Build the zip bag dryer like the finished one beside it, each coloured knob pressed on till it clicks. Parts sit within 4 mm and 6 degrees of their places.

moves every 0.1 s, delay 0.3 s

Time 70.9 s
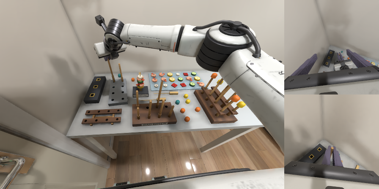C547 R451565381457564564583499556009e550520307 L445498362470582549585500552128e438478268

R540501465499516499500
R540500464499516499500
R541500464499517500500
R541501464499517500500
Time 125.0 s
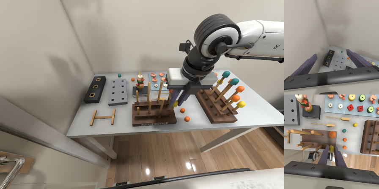C547 R535585312500599514600500500023e609520290 L445498362470582549585500552128e438478268

hold
hold
R500503499
R500506498
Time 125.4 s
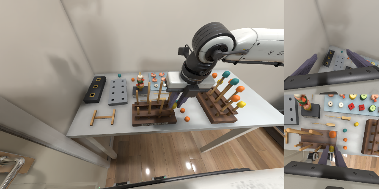C547 R535586312499599514600501500023e609521290 L445498362470582549585500552128e438478268

R500508498
R500510499
R500513499
R501516499
R502515498498499499500
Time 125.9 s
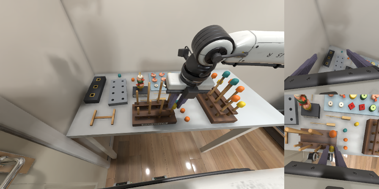C547 R534588312499599515600501500023e609521290 L445498362470582549585500552128e438478268

hold
hold
R501509499
R501506499
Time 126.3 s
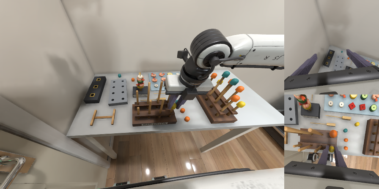C547 R534589312499599515600501501023e609522291 L445498362470582549585500552128e438478268

R502503499e501497499
R502500499499500500517
R501500498
R500500499499500499500
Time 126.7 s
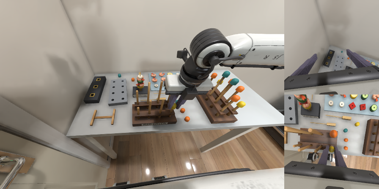C547 R534589311499599515600501501023e609521290 L445498362470582549585500552128e438478268

hold
R500500500
hold
R500498500
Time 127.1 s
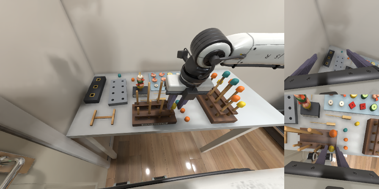C547 R535589311500599514600500501040e609521290 L445498362470582549585500552128e438478268

R500490500
R502481500
R512474499498500500500
R525473499496500500500
R538489499494500500500
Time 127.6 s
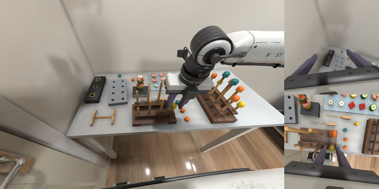C547 R535586311500599514600500501040e609519290 L445498362470582549585500552128e438478268

R544509498492500500500
R540526498493500499500
R530537498495499499500e516516482
R517545499
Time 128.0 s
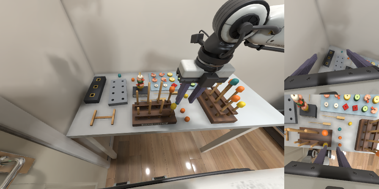C547 R545578311500600508600500501040e616520283 L445498362470582549585500552128e438478268

R506547500
R501539500
R500526500
R500512500
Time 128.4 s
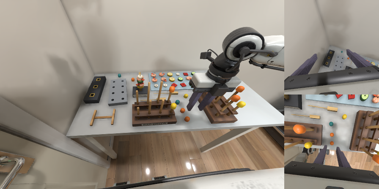C547 R558593310500600500600500502040e625528274 L445498362470582549585500552128e438478268

hold
R500500500
hold
R500501500
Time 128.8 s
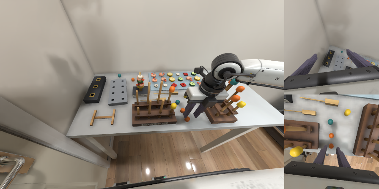C547 R559605310500600500600500502040e625532275 L445498362470582549585500552128e438478268

R500505500
R499510500
R499515500499501500500
R499518500
R500517500
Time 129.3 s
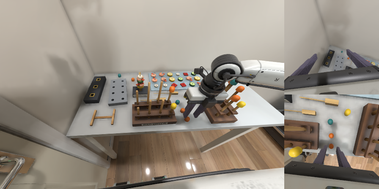C547 R559607310500600500600500502040e625533275 L445498362470582549585500552128e438478268

R500512499
R500506499
hold
hold
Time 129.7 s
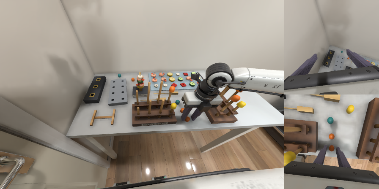C547 R558614310500600499600500501040e624535276 L445498362470582549585500552128e438478268

R500500501500500500460
hold
hold
hold
hold
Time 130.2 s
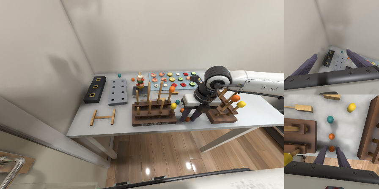C547 R558615310500600500600500501040e624536276 L445498362470582549585500552128e438478268

hold
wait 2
R500490500
R500477500
R498463500e501485498
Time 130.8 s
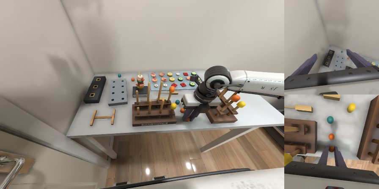C547 R558615310500600499600500501023e624536276 L445498362470582549585500552128e438478268

R495453500e498480501
R489449500
R482451500
R473456501
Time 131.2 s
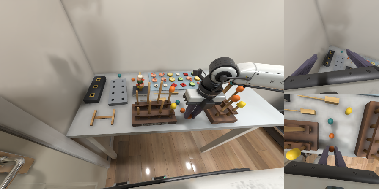C547 R558603310500600500600500501023e624530275 L445498362470582549585500552128e438478268

R465461501
R459467501
R455472501e464476525
R454475501e461476522
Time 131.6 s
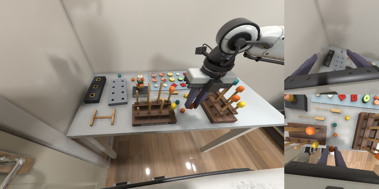C547 R548582310500600500600500501023e615521284 L445498362470582549585500552128e438478268

R456478500
R468489500
R482500501
R493504501
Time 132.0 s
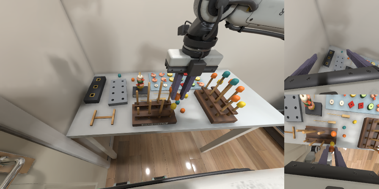C547 R531570310501600499600499501023e602513292 L445498362470582549585500553128e438478268

hold
hold
R500500500
R500501500
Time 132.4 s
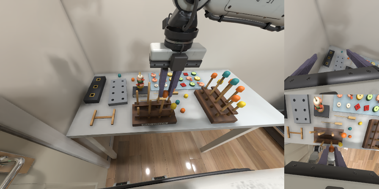C547 R521568310500600499600500501023e594510296 L445498362470582549585500552128e438478268

R500505500
R500510499
R500513500
R500513500
R500510500
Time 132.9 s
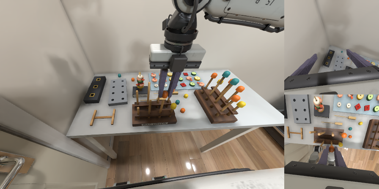C547 R521569310500600500600500501023e594511297 L445498362470582549585500552128e438478268

R500507500
hold
hold
hold
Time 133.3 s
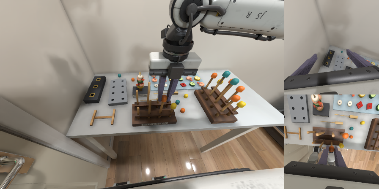C547 R521574310500600499600500501023e595513297 L445498362470582549585500552128e438478268

R500503500
R500506500
R500507500
R500507500
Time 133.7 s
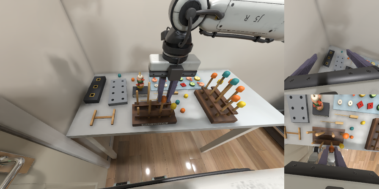C547 R521576310500600500600500501023e595514298 L445498362470582549585500552128e438478268

R500509500
R501511500
R501511500
hold
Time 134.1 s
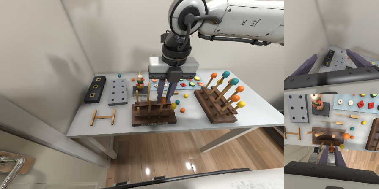C547 R521577311500600500600500501023e595515298 L445498362470582549585500552128e438478268

hold
R501505499
R502501499499500500517e499497499
R501500499
R501500499
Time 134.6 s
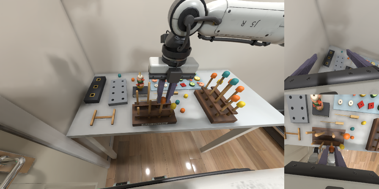C547 R521577311500600500600500501023e595515298 L445498362470582549585500552128e438478268

R501500499500500499500
hold
hold
R499498501
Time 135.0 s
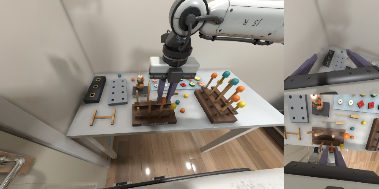C547 R521577310500600500600500501026e595514297 L445498362470582549585500552128e438478268

R500491500
R501481501
R505468504500501500500
R510462509500502500500
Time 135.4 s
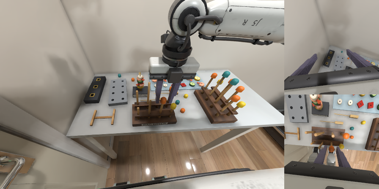C547 R521576310501600500600499501040e595513297 L445498362470582549585500552128e438478268

R521473519500504500500
R532489528500506500500e518501490
R537503531500507500500e520507490
R536511531500507500500e519510491
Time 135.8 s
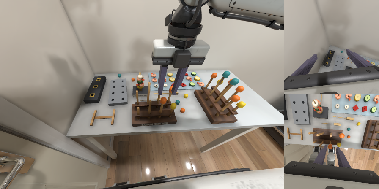C547 R525562313500600500600500499040e597510295 L445498362470582549585500552128e438478268

R534518530501507500500e516514494
R532524528501506499500e515516495
R527533524501505499500e511516497
R521540519501504500500
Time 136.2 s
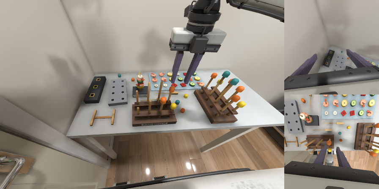C547 R539563325500600499599500489040e604512291 L445498362470582549585500552128e438478268

R514544512
R508547507500501500500
R503549503
R500547501
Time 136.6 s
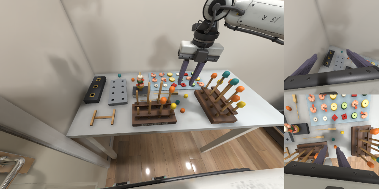C547 R552580336500600500598500481040e610522289 L445498362470582549585500552128e438478268

R499536500
R500524500
R500512500
R500503500
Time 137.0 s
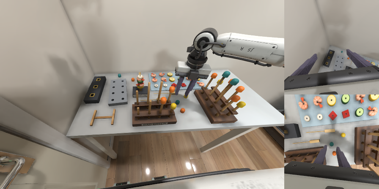C547 R553601338500600500598500480040e611530290 L445498362470582549585500552128e438478268

hold
hold
R500505500
R500510500
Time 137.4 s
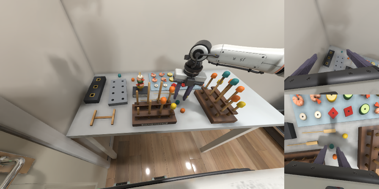C547 R553606338500600500598500480040e611531290 L445498362470582549585500552128e438478268

R500516499e499502501
R500518500
R500516500
R500512499
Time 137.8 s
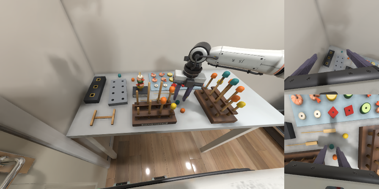C547 R553609338500600500598500480040e611532291 L445498362470582549585500552128e438478268

R500507499500501500500
hold
hold
R500499500500500500460
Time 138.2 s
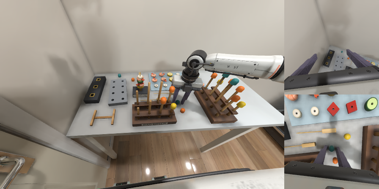C547 R553615337500600500598500480040e611534291 L445498362470582549585500552128e438478268

hold
R500500500
hold
hold
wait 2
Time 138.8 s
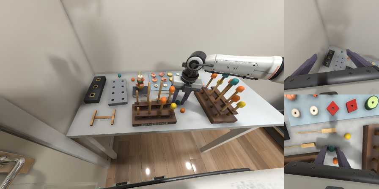C547 R553615337500600500598500479024e611534291 L445498362470582549585500552128e438478268

hold
R500491500
R500479500
R500465500
R500455500
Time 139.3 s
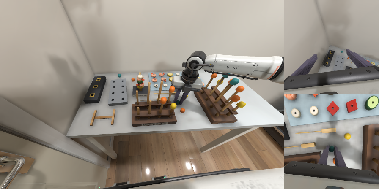C547 R553614337500600500598500479023e611534291 L445498362470582549585500552128e438478268

R497450499500499499500
R493450497500498499500
R486452495500498500500e490476503
R481454493499497500500e487477505
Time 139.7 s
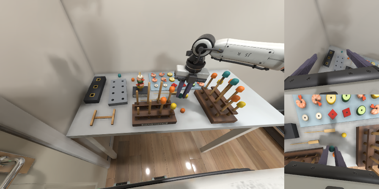C547 R552595337500600501598500480023e611527290 L445498362470582549585500552128e438478268

R475458490499495500500e482479508
R470462488500494500500
R466466487500494500500
R463469486500493500500
